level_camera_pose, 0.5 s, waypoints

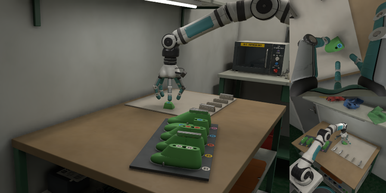R 122 319 1357, 0 100 0, -94 1 35, 76, tips 0 -46 147, 112 -36 130, 27 37 147, -27 37 146, -113 -37 129. Base. Camera 385, 1 23 97, 100 -3 0
R531580589500600500406501535076t500500500i500500500m500500500r500500500l500500500 B500500500

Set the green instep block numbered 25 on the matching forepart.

R530582590500600500406500535074t500502500i499501500m500499500r501499500
